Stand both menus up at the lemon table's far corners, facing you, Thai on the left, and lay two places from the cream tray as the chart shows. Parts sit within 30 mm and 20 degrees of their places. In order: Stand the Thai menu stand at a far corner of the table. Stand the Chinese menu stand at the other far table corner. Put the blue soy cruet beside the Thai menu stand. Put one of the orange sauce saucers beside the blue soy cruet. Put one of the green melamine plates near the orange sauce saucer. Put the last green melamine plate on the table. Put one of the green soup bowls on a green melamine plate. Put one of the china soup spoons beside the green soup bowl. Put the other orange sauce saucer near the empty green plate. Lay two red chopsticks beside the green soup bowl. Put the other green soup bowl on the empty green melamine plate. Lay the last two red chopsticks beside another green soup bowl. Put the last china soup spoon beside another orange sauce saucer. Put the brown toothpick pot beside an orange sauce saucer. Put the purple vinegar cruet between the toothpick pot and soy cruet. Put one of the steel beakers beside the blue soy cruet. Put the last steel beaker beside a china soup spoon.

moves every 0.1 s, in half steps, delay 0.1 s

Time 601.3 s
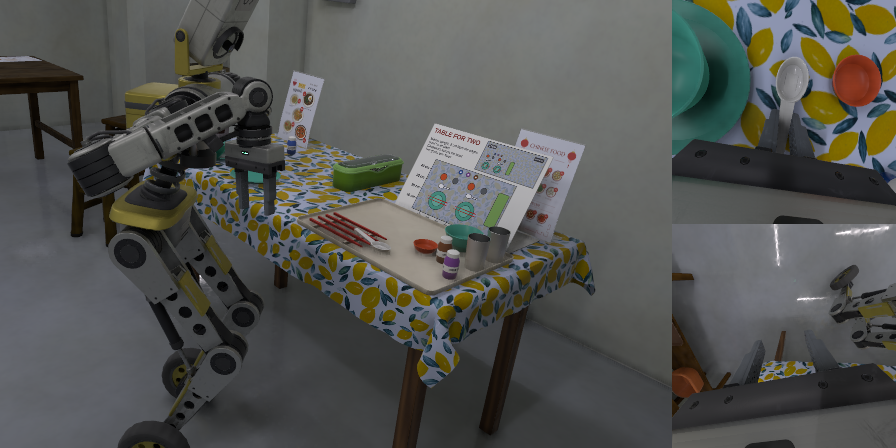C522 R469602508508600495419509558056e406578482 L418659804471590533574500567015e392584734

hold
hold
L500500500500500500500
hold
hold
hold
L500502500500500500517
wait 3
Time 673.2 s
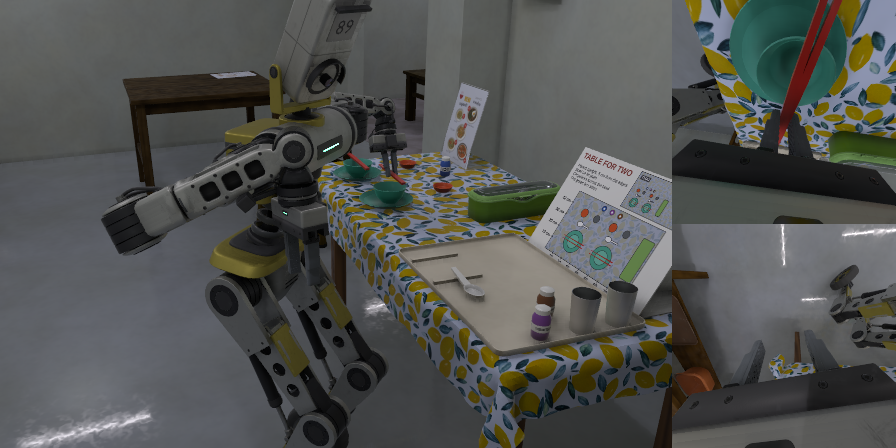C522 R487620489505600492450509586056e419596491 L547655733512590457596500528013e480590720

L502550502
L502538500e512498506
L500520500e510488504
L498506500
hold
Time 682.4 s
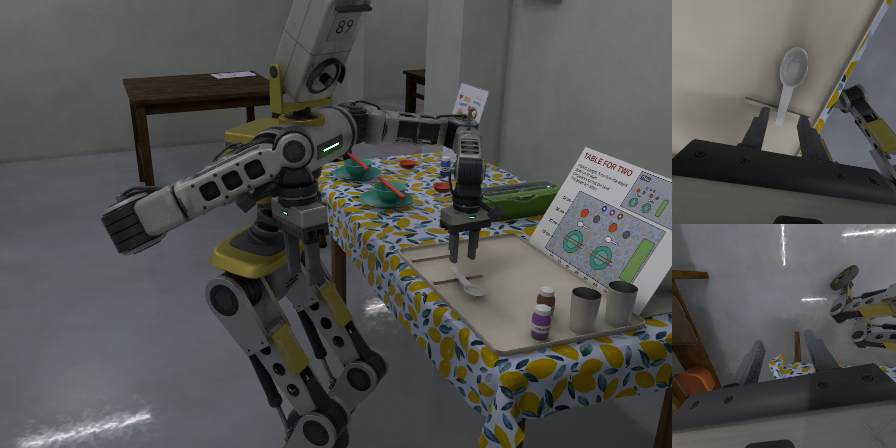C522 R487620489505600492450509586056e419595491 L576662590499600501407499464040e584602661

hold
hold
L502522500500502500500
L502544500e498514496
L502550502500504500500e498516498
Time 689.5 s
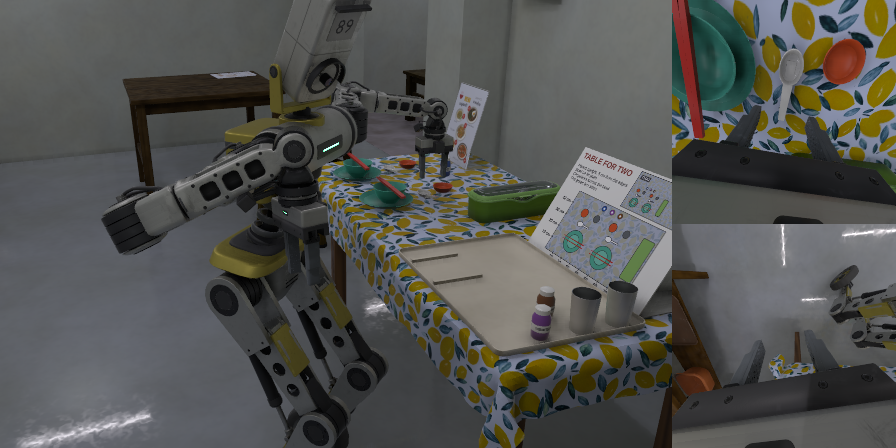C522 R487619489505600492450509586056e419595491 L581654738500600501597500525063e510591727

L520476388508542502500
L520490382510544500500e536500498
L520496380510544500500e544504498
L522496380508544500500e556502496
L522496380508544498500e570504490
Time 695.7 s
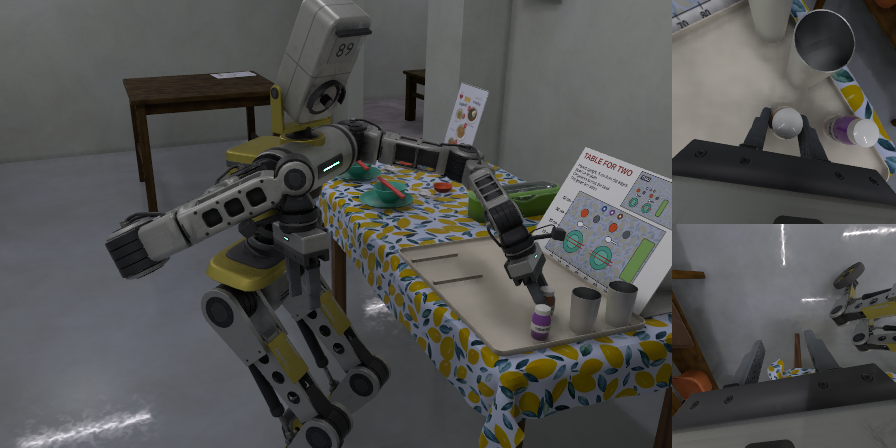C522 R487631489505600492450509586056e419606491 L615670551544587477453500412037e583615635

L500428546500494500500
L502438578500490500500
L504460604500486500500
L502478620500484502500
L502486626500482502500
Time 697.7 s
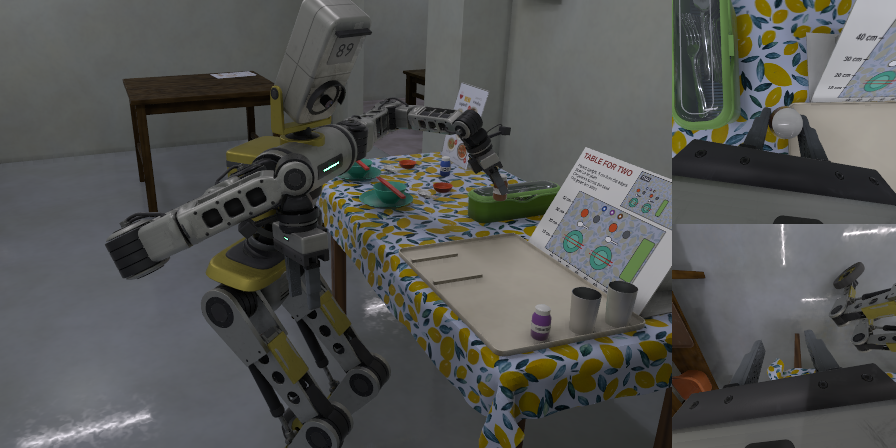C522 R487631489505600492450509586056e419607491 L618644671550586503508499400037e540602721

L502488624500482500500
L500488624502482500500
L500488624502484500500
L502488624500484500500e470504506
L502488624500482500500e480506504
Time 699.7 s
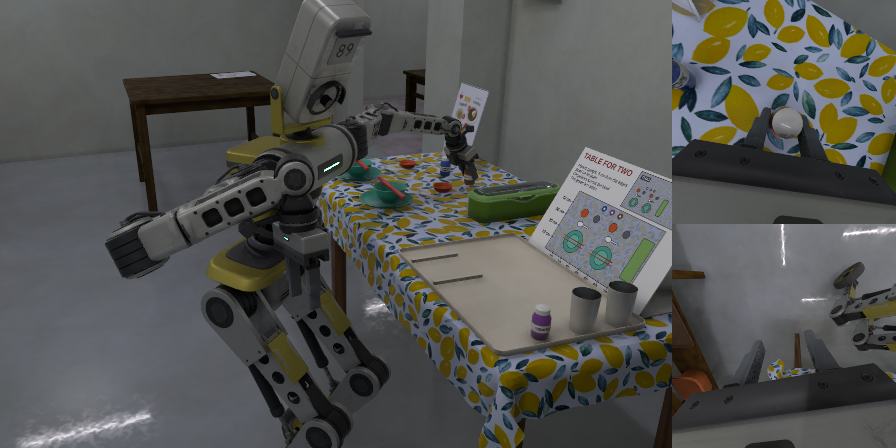C522 R487631489505600492450509586056e419606491 L619670772543587526552499415037e535606723

hold
hold
hold
L500504500500500500525
hold
R500500500 L500502500
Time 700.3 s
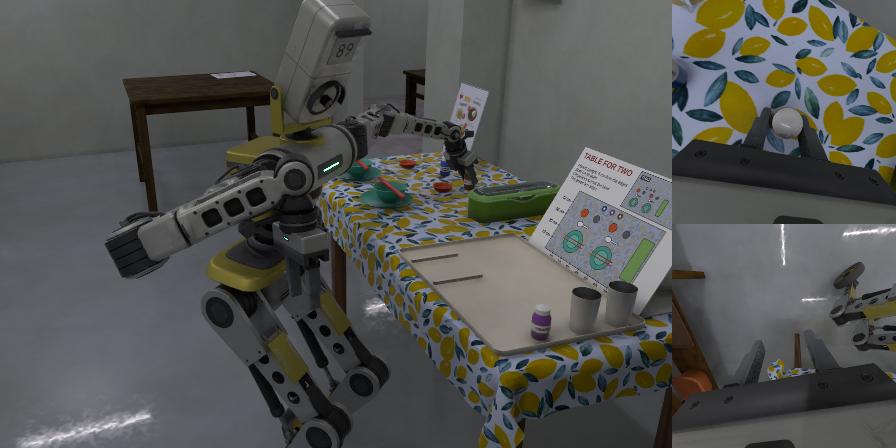C522 R487631489505600492450509586056e419606491 L619672772543586526552499415046e535606723

hold
L496482496
L488452492
L486418490
L492394488e470492508
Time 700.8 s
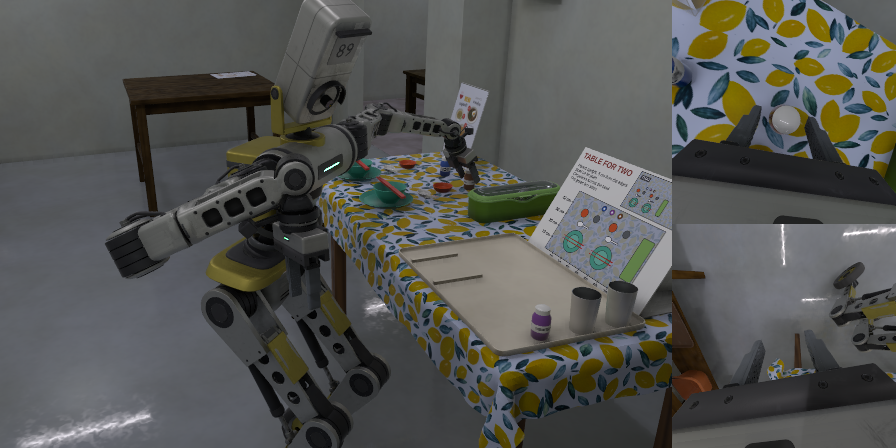C522 R487631489505600492450509586056e419606491 L618668771543586526552499415062e532605724

L500400464500506500500
L506428424500512498500
L510458394502518498500
L510484378502522498500
L510500374500522496500e478502504
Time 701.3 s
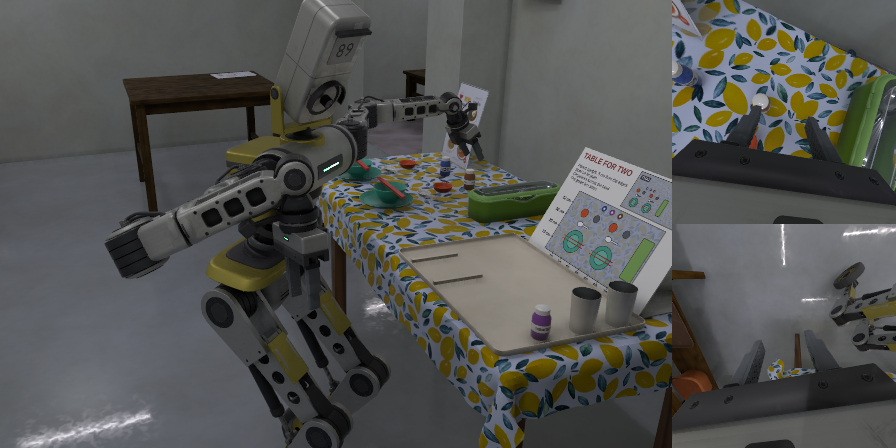C522 R487631489505600492450509586056e419606491 L618645752547585523543500410062e521602726

L510506372500522496500e490506502
L512506370500522496500e500504500
L512506370500522496500e510502500
L510508372500522498500
L508506372500522498500
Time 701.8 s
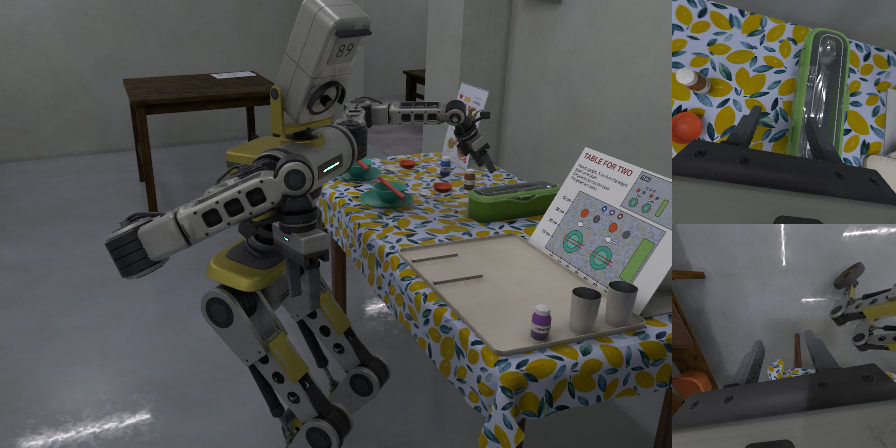C522 R487631489505600492450509586056e419606491 L621646721553583515526500403062e520603726

L508506372498522496500
L508506374498522496500
L510506374500522496500
L510504374500522496500
L506504374500522496500
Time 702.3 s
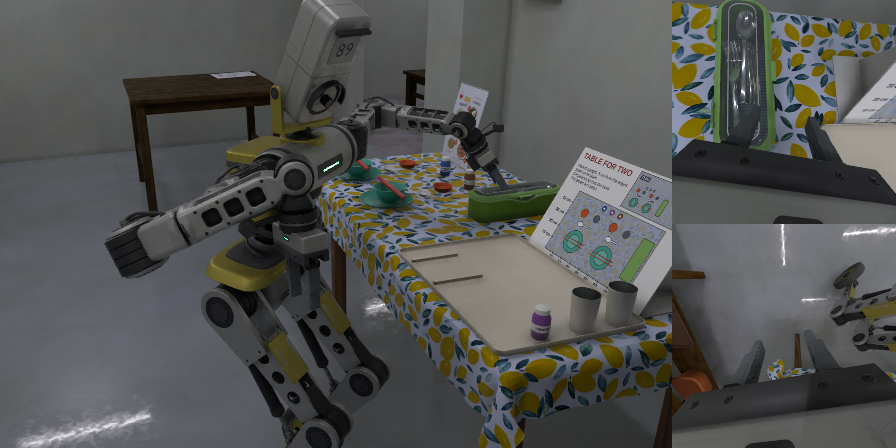C522 R487631489505600492450510586056e419606491 L623647685558581503505500400062e531602724

L504504374500522496500
L502504374498522496500
L496504374498522496500
L490506374500522496500
L488506374500522496500
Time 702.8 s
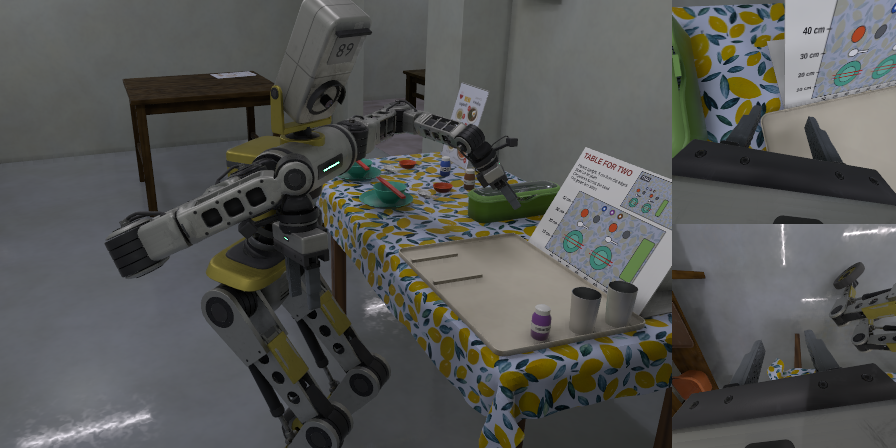C522 R487631489505600492450510586056e419606491 L623648650561579490484500401062e550604715

L484504374498520496500e572504442
Re502504500 L482504376498520496500e570498434
L482502376498522496500
L480504376498522498500
L478504376498520498500
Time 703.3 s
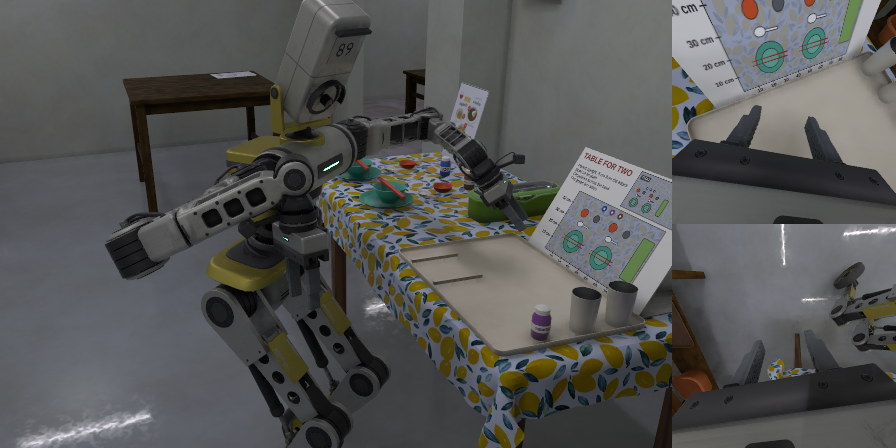C522 R487631489505600492450510586056e419607491 L619650615560577477465500406062e570605698

L480504374498520496500e550508410
L480504374498522496500e542504408
L480504376498522496500e534504404
L480504376498522496500e526506402
L478504376496520496500e518508402
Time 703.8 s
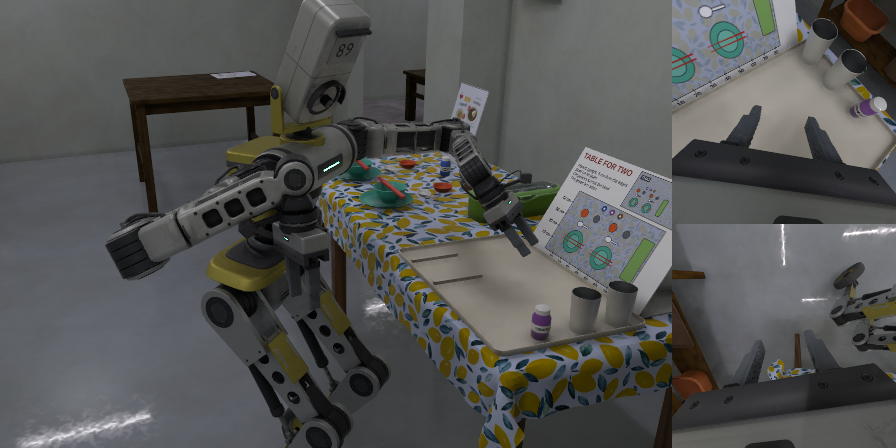C522 R487631489505600492450510586056e419607491 L613651580556575465447500415062e583607671

L478504378496520496500e510508402
L480504378496522498500
L482504388498520498500
L482506402498516498500
L486510422496514498500
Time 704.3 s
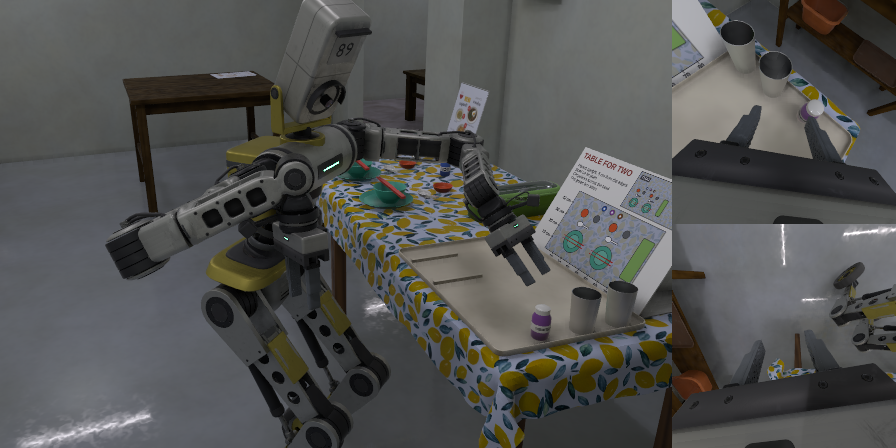C522 R487631489505600492450510586056e419607491 L606652543550572452430500428062e584610640

L492518444498510498500
L496516468498506498500
L498508488
hold
hold
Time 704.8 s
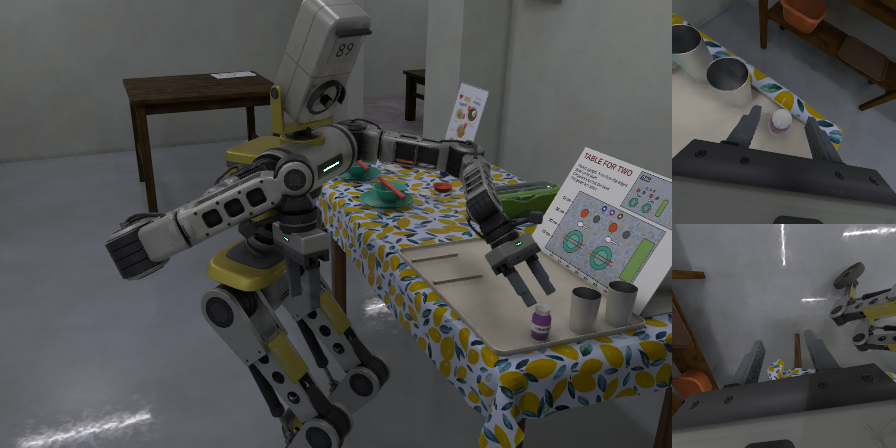C522 R487631489505600492450509586056e419607491 L604655533547571447426500433062e583612633

hold
L502524500
L502548498e496520494
L504556496e494522490
L506552494
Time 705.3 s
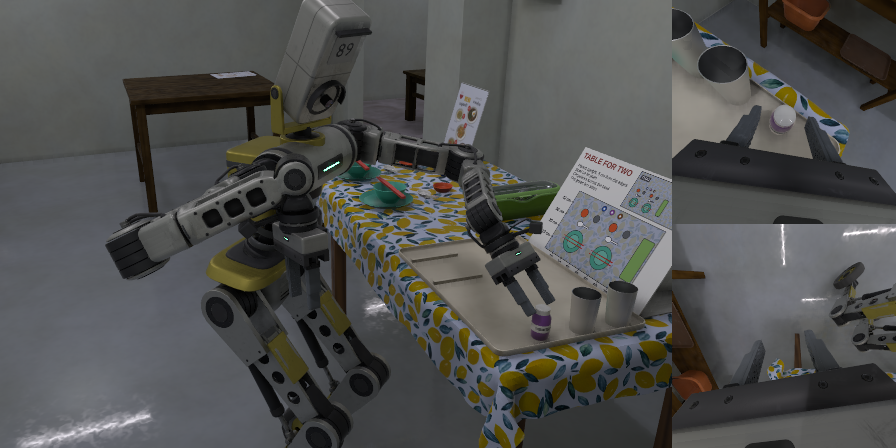C522 R487631489505600492450509586056e419607491 L605662532547571447426500433062e582615633

L510540490500500500500
L510528488
L506512492
hold
hold
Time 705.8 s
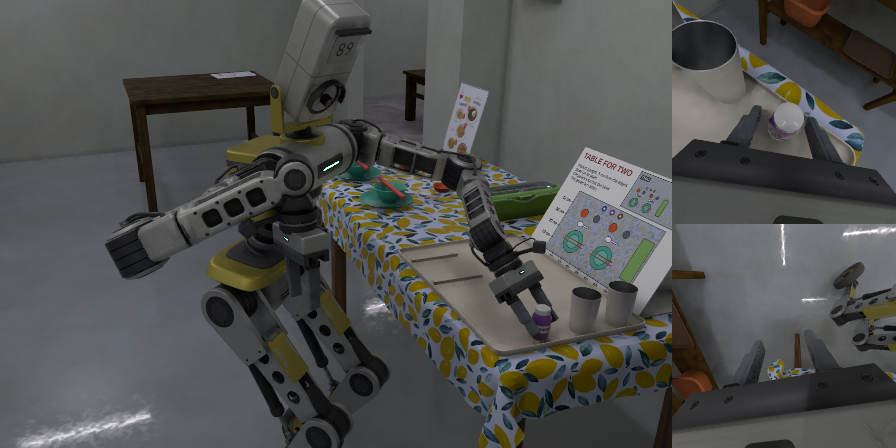C522 R487631489505600492450509586056e419607491 L607670530547571447426500433062e580619630

L500500500500500500460
L500500500500500500460
L500500500500500500460
L500500500500500500463
L500496500
L500472500
L500442500
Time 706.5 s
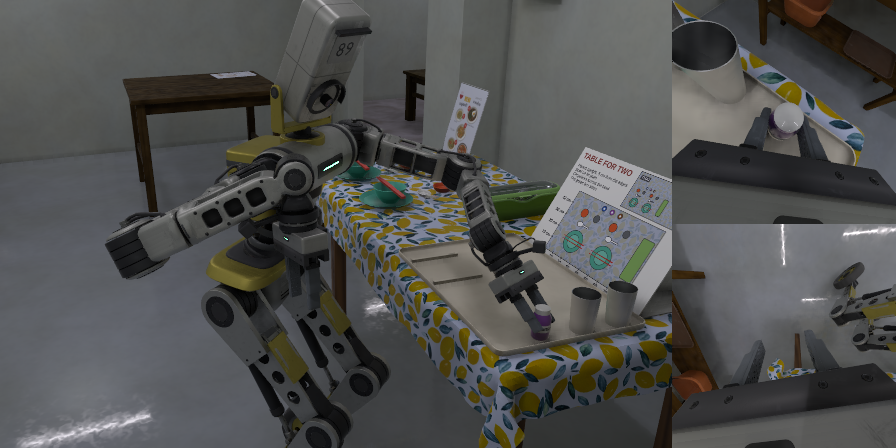C522 R487631489505600492450509586056e419607491 L607670530547571448426500433037e581618630

L500412502
L502394508
L506398538502494500500e514442532
L512416572502488500500e518448560
L518446600500486500500e516470584
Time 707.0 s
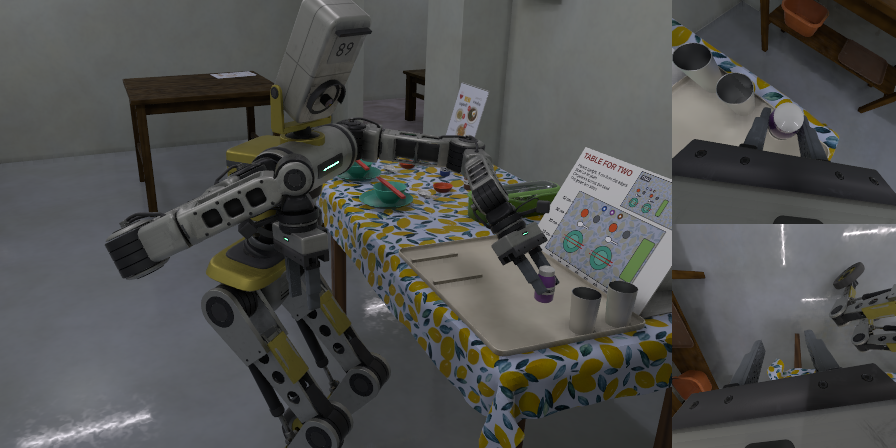C522 R487631489505600492450509586056e419607491 L607647534548571449427500432037e583607634

L522476618500482500500e510488600
L522494626500480500500e504498604
L522502626500480500500e494500606
L522504626500480500500e486500606
L522502628500480500500e476498606
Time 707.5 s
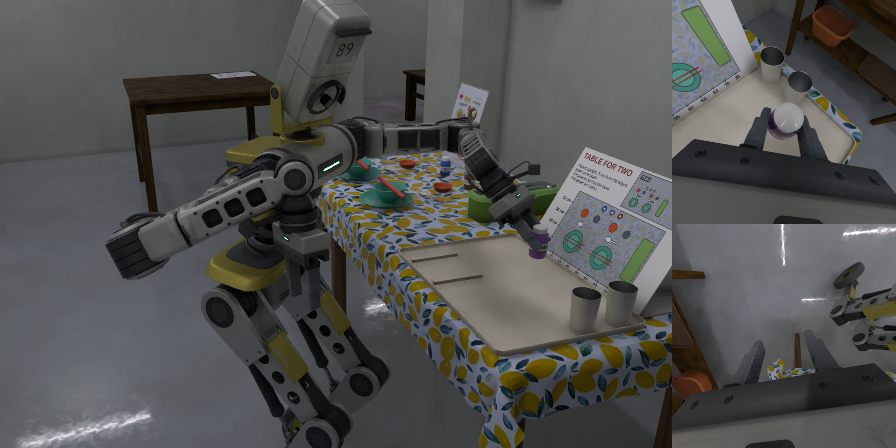C522 R487631489505600492450509586056e419607491 L613639569557570458441500420037e584603667

L522502628502480500500
L522504626502482502500
L520504626500482502500
L520502628500480500500
L522500628500480500500
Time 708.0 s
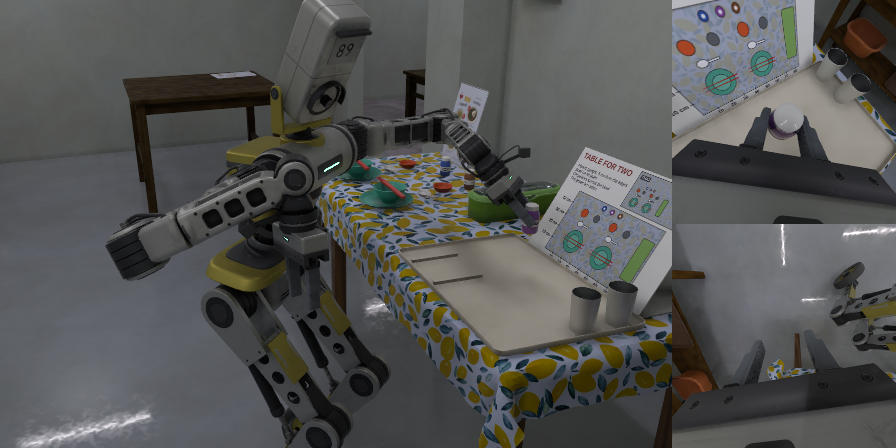C522 R487631489505600492450509586056e419607491 L619640600563571468454500411037e575604690

L522502626500480500500
L520502626500480500500
L518500626502482500500
L518500626502482500500
L518500626500480500500
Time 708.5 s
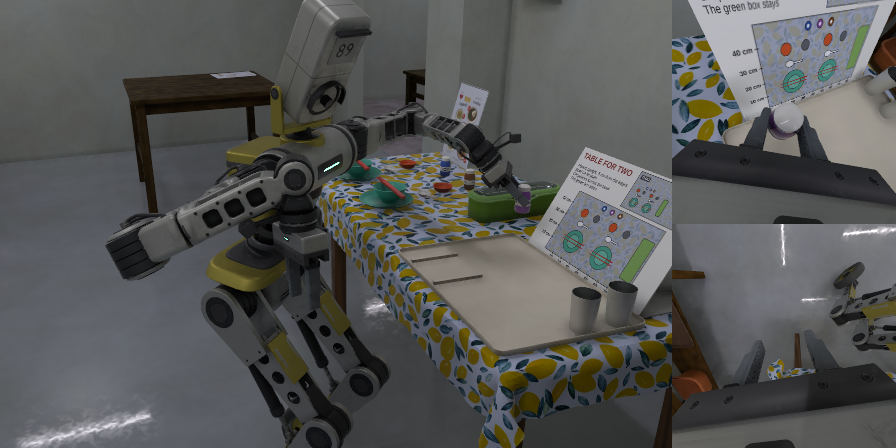C522 R487631489505600492450509586056e419607491 L625640639568571481473500404037e552603715

L514500626500480500500
L508500628500480500500e426500536
L502500628500480500500e428504530
L496498628500480500500e430502524
L490500626500480500500e430500518
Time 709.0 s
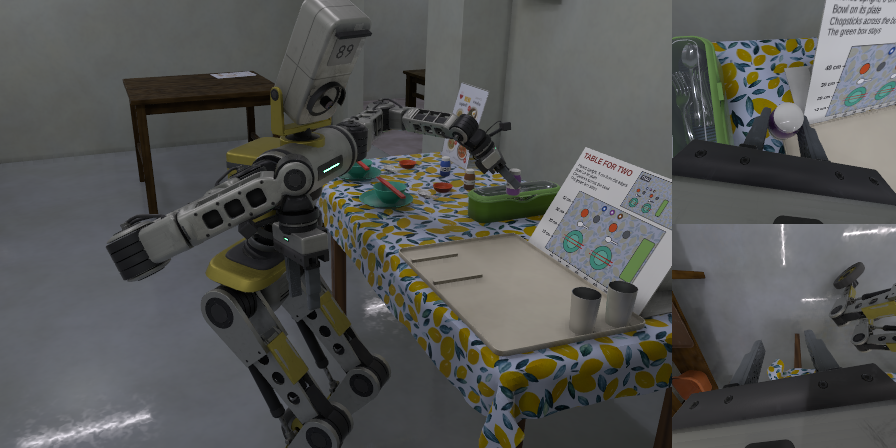C522 R487631489505600492450509586056e419607491 L628640671570571493490500401037e535603723

L486502626502480500500e434500514
L484500626502480500500e440502510
L484498626500478500500
L484500628500478500500
L484500628500480500500
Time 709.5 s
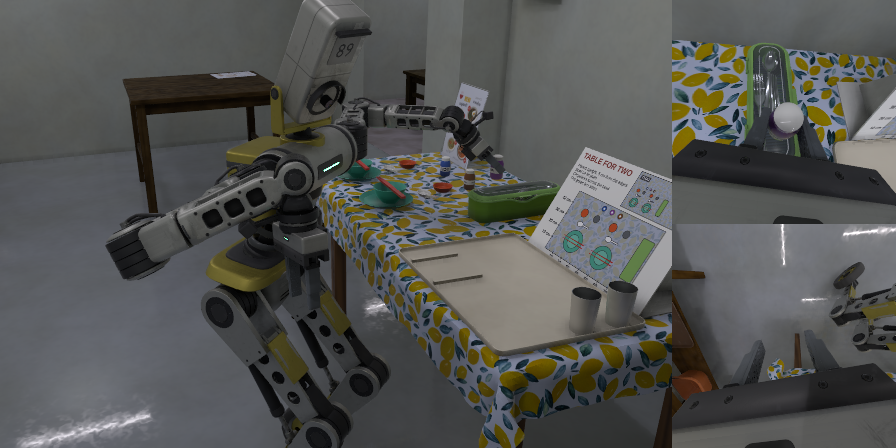C522 R487631489505600492450509586056e419607491 L624640706570571507509500400037e517603726

L482498626500480500500e472504502
L482498626502480500500e480508500
L484500626502480500500e490504500
L482500626500480500500e496504500
L482500626500478498500
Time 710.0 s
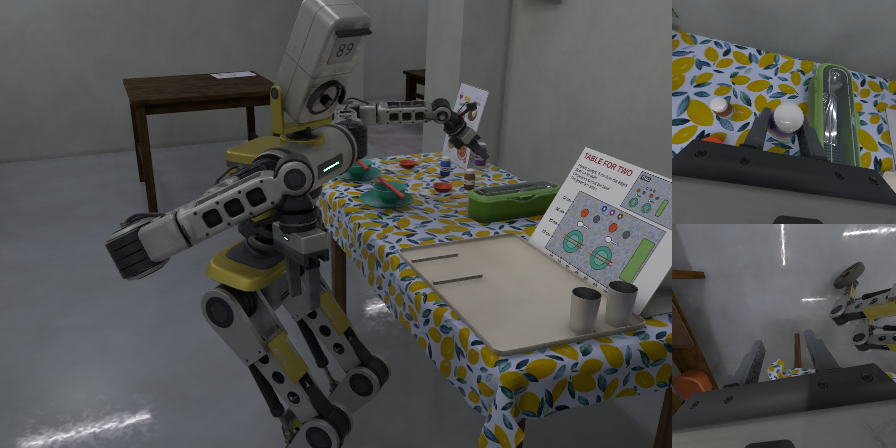C522 R487631489505600492450509586056e419607491 L620640742568571520528500404037e511604727

L484500626502478498500
L484502626502480500500
L482510624500480500500
L484534612500482500500e544516496
L488560594502484500500e552526496
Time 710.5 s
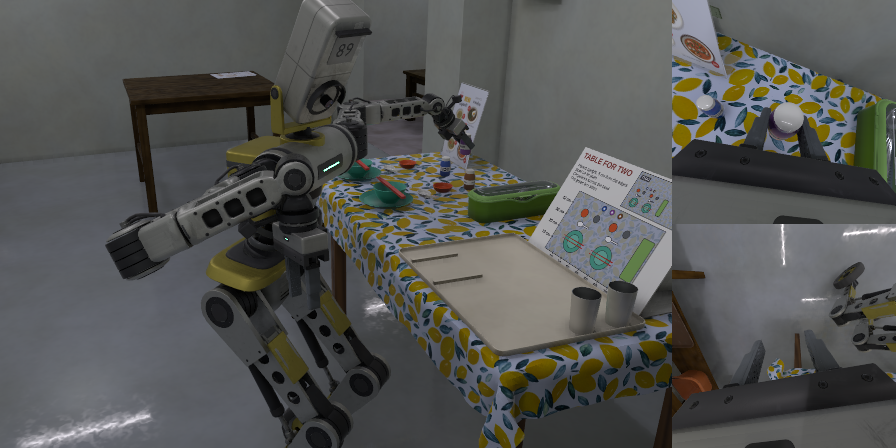C522 R487631489505600492450509586056e419607491 L615641777563571532546500411037e516604726

L494580558502490500500
L498588524
L500582506500498500500
L502570498
L502552498
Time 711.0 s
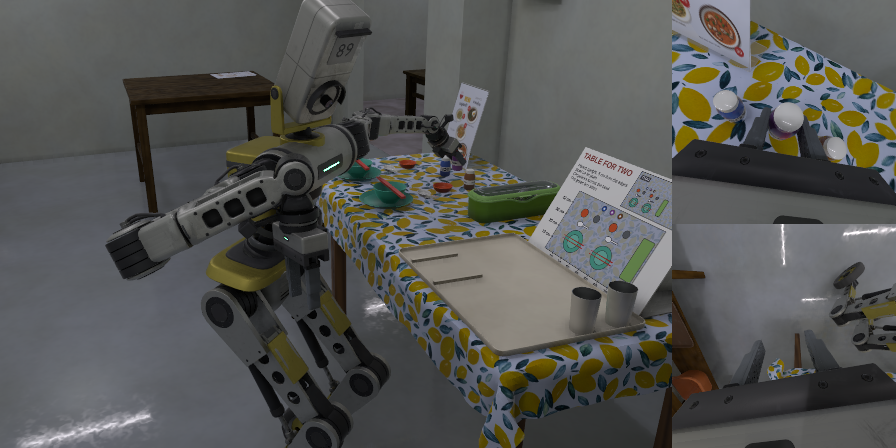C522 R487631489505600492450509586056e419607491 L613662792560570538553500415037e526611725

L500534500
L500516498
L500504498
hold
hold
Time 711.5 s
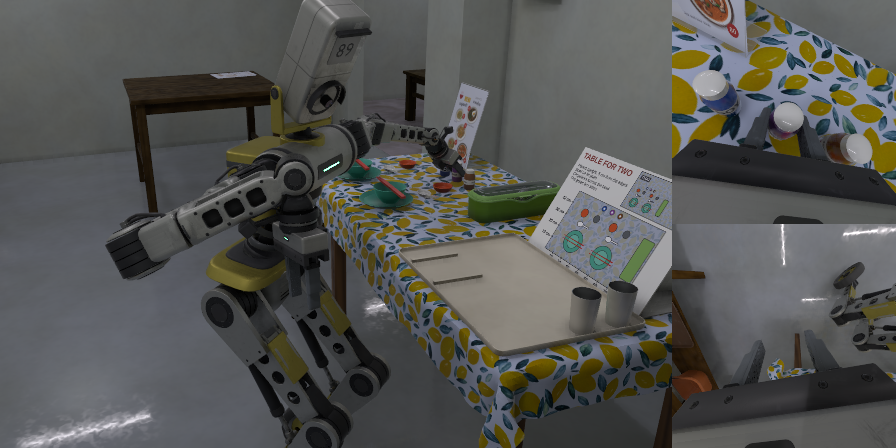C522 R487631489505600492450509586056e419607491 L613670791560571538553500415037e528614724

L500500500500500500540
L500500500500500500540
L500500500500500500538
hold
hold
hold
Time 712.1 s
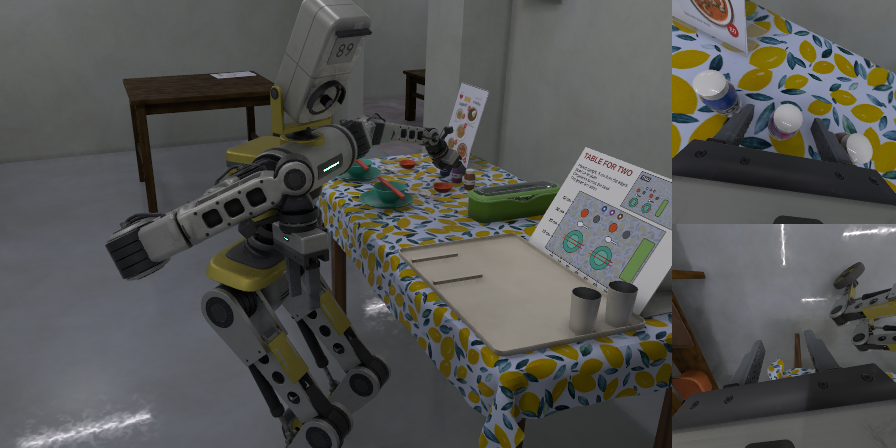C522 R487631489505600492450509586056e419607491 L613670791560571538553500415080e528614724

L494484496
L482456488e454482510
L480426480500502500500
L492404470
L506414444500506500500
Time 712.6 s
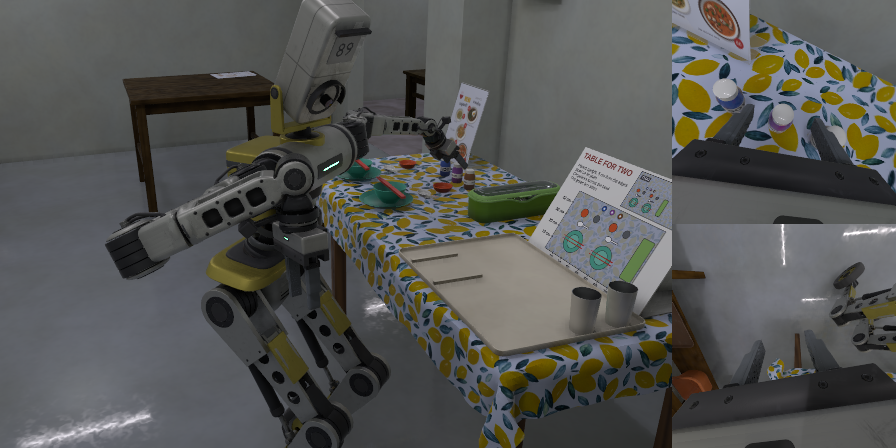C522 R487631489505600492450510586056e419607491 L610658788560571537553500415080e520610726

L516446410500512500500e460472504
L520474386500514500500e462484502
L520490376500516500500e472486500
L520496374498516500500e482492500
L520500374498516500500e492498500
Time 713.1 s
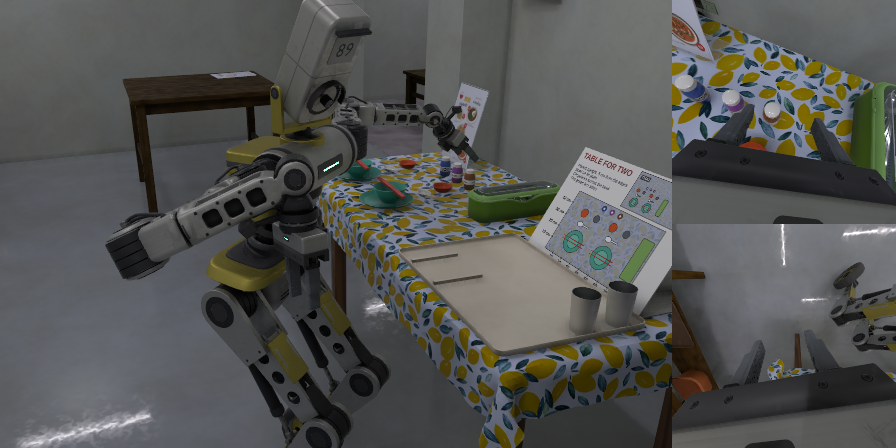C522 R487631489505600492450509586056e419607491 L614647760564571531542501409080e510602727

L520500374498516500500
L520500374498516500500
L520500376498516500500
L518500376500516500500
L520498376500516500500e536508500
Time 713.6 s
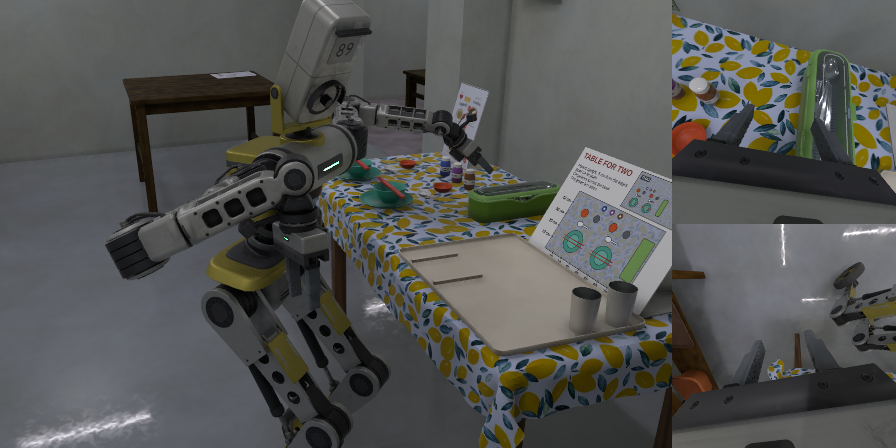C522 R487631489505600492450510586056e419607491 L619647726568570521529500404080e510601727

L520496376498516500500e544510498
L518498376498516502500e554508496
L518498376500516502500
L520498376500514500500
L518498376500514500500
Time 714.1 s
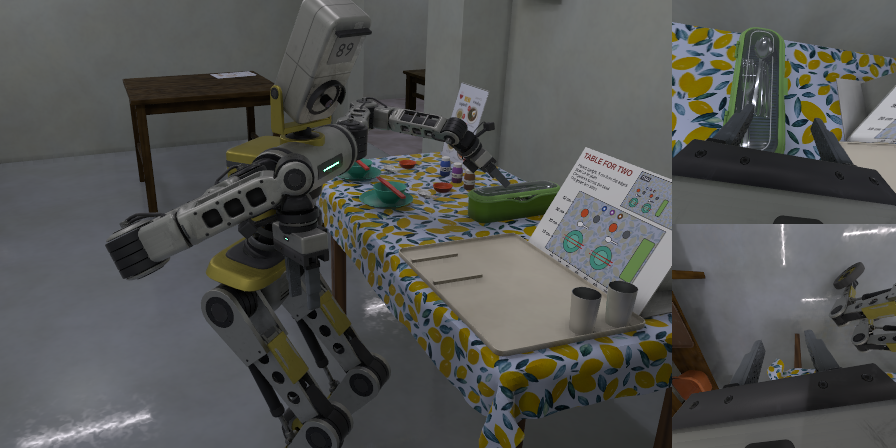C522 R487631489505600492450509586056e419607491 L625646688570571509513500401080e528603725

L516496376500516500500
L512498376500516500500
L508498376500516500500
L506498376500516500500
L504496376500514500500
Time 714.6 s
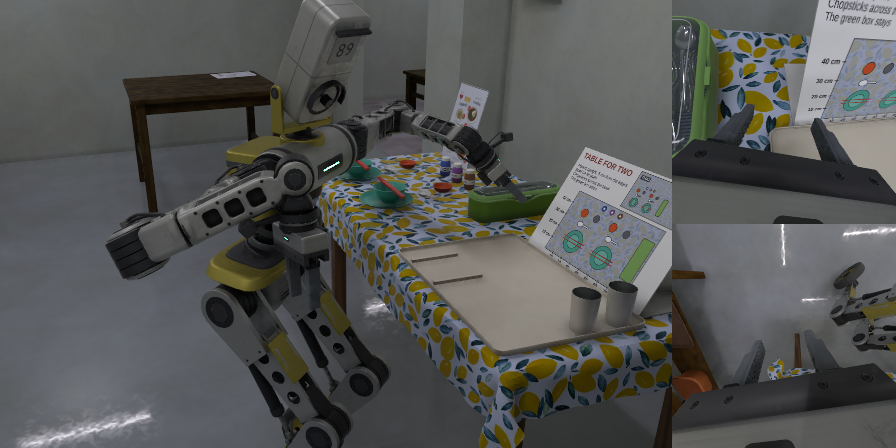C522 R487631489505600492450510586056e419607491 L628645653571571499498501400080e551604715

L502496376498514500500
L502498376498516500500e578502432
L500498376500516500500e574496424
L500496376500516500500
L500496374500516500500
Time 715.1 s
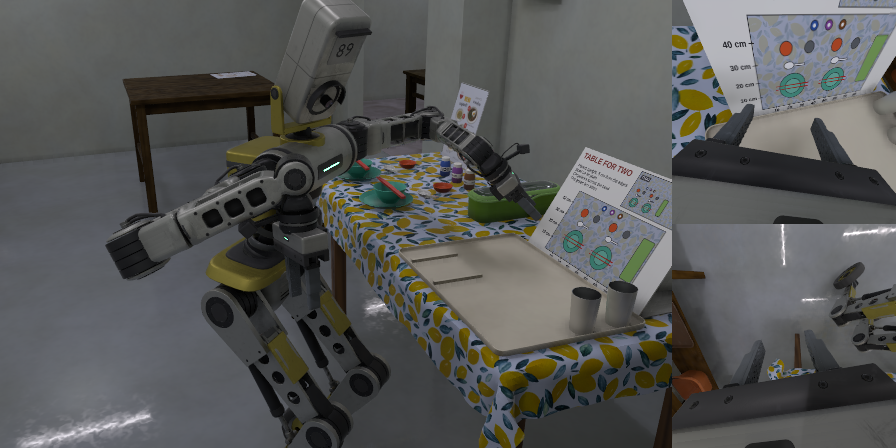C522 R487631489505600492450510586056e419607491 L628644618570571489484500401080e572604694

L500498376500516500500
L500498376500514500500
L498496376500514500500e538494400
L498496374498516500500
L500496376498516498500
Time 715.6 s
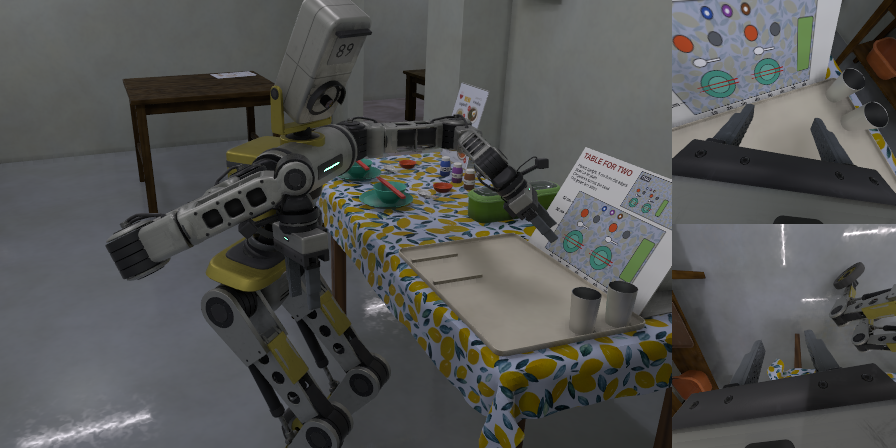C522 R487631489505600492450510586056e419607491 L628643587567571480472501404080e583604672

L500498376500516500500
L498496376500516500500
L498498380498516500500
L500504390498514500500
L500510404500512498500e484502418
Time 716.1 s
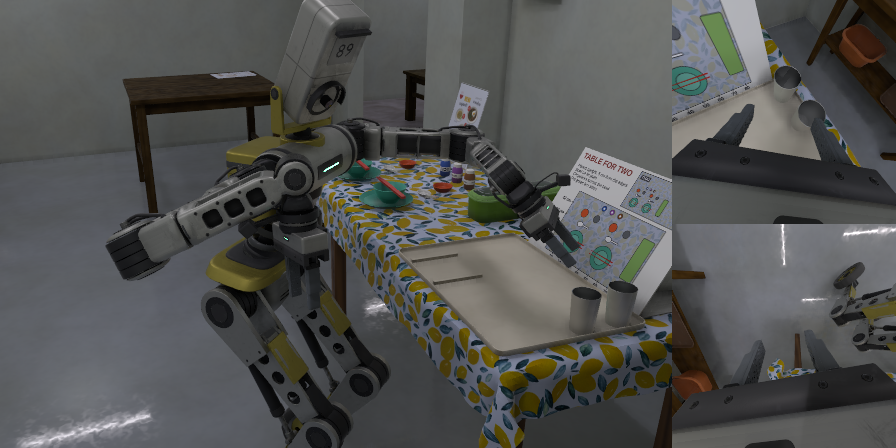C522 R487631489505600492450510586056e419607491 L627643553564571470458500409080e585605643

L500522428500508498500e484502436
L500536460498506500500e490516468
L502534486
L504516498
hold
